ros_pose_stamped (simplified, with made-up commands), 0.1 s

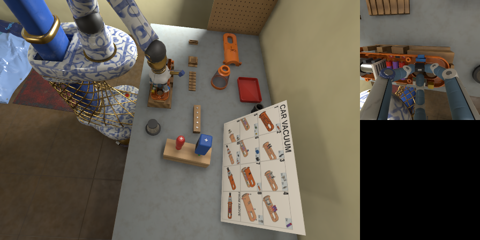R 388 -184 864, 8 17 -98, -49 -85 -19, 15, tips 0 -19 146, 15 8 147, -9 6 143. Base. Camera 433 -708 1582, 6 44 -90, 100 4 8
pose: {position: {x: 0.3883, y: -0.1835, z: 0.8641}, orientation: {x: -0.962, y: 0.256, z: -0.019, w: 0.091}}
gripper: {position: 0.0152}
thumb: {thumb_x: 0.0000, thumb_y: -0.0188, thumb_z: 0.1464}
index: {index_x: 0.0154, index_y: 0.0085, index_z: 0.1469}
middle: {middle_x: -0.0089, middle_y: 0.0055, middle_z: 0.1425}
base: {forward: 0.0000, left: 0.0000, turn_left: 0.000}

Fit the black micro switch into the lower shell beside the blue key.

pose: {position: {x: 0.3903, y: -0.1837, z: 0.8609}, orientation: {x: -0.962, y: 0.256, z: -0.019, w: 0.091}}
gripper: {position: 0.0002}
thumb: {thumb_x: 0.0000, thumb_y: -0.0132, thumb_z: 0.1440}
index: {index_x: 0.0102, index_y: 0.0002, index_z: 0.1434}
middle: {middle_x: -0.0091, middle_y: 0.0052, middle_z: 0.1425}
base: {forward: 0.0000, left: 0.0002, turn_left: 0.000}
